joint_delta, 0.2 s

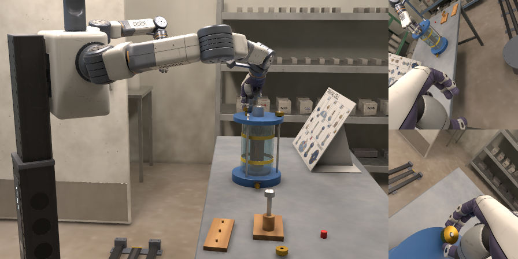R joints 106 43 -113 81 130 -52 -47, 616 -180 251, 0 -1 -100, 34 94 -1, 23, tips 14 27 124, 24 65 126, 7 64 125, -9 40 59, -21 40 54. L joints 110 53 -114 45 140 -102 -101, 565 456 332, 0 0 -100, 11 99 0, 39, tips 15 -20 125, 23 -73 125, 7 -74 125, -10 -40 66, -21 -39 59. Torso joints 734. Base. Camera -369 -1624 577, 46 86 -23, 88 -47 0

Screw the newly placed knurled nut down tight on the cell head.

R598508372613366663845485t504511497i499493498m500495498r499501498l500500499 L500500500500500500500499t500500500i500500500m500500500r500500500l500500499 B500500500
